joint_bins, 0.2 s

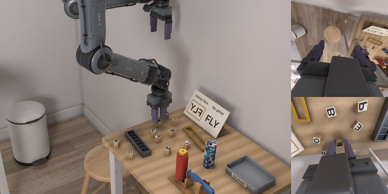R joints -6 -1 -11 71 6 -65 94, 343 -174 843, 0 0 -100, -100 -4 0, 31. L joints 18 -7 -24 86 4 -106 22, 494 40 1121, 0 0 -100, 0 -100 0, 94. Torso joints 728. Base. Camera -494 -1311 1789, 48 71 -51, 83 -55 1

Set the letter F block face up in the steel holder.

132 127 129 117 128 135 128 83 128 128 128 128 128 128 128 255 128 128 128 128
